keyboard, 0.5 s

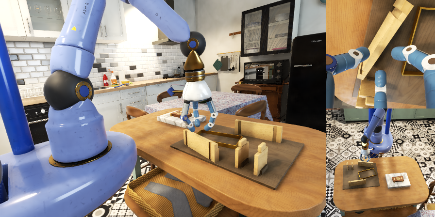R 102 197 539, 5 100 2, 88 -5 47, 35, tips 0 -26 147, 22 13 147, -22 13 147. Base. Camera 299, -2 23 97, 100 8 0

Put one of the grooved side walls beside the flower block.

> d3 f33 w2 l1
